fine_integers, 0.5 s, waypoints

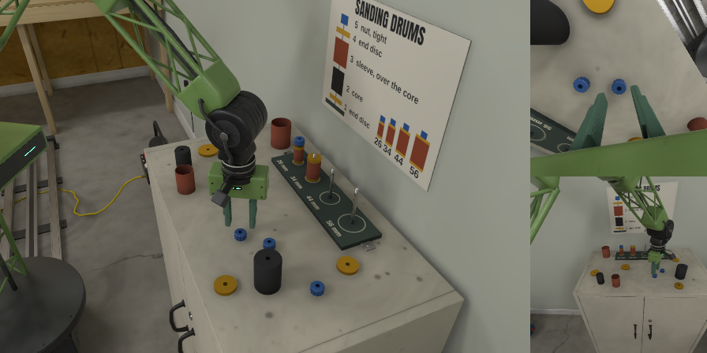R 888 -154 42, 0 0 -100, -100 -6 0, 39. Base. Camera 1049 -810 656, -13 80 -59, 98 17 1
88788,-15383,4155,-22820,21574,10,3925,0,0,0

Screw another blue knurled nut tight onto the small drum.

88744,-15464,572,-22816,21579,6,3925,3,-3,2
